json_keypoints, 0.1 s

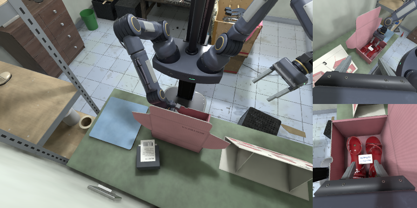R 493 52 110, 1 51 -86, 100 -1 1, 55. L 388 355 403, 45 -59 -67, -78 -63 4, 82. Base. Camera 880 119 933, -47 -22 -85, -35 94 -5
{"right": {"points": [491.5, -9.1, 213.5, 454.9, 52.6, 110.1, 530.3, 52.0, 110.6]}, "left": {"points": [333.7, 426.2, 483.1, 348.2, 323.0, 404.9, 427.0, 387.0, 401.1]}, "base": [0.0, 0.0, 0.000]}

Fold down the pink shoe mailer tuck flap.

{"right": {"points": [484.9, -49.5, 248.3, 455.5, 18.7, 149.3, 515.8, 18.1, 149.4]}, "left": {"points": [371.5, 420.2, 473.3, 388.8, 330.0, 388.7, 446.2, 367.8, 388.0]}, "base": [0.0, 0.1, 0.000]}
